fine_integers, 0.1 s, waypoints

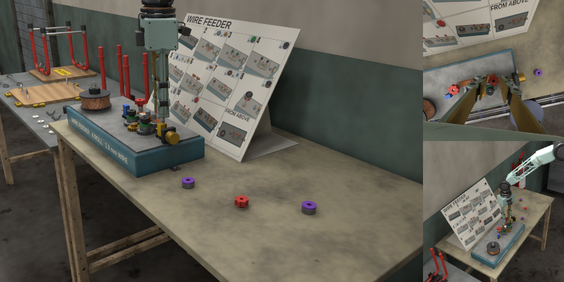R 862 290 966, 0 0 -100, -37 -93 0, 39. Base. Camera 309 -644 1308, 57 73 -38, 79 -61 1
86185,29045,96611,30840,-5930,-28,3866,0,0,0

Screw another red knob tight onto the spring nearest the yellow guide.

86247,29059,96662,31400,-348,-24,3871,0,14,3
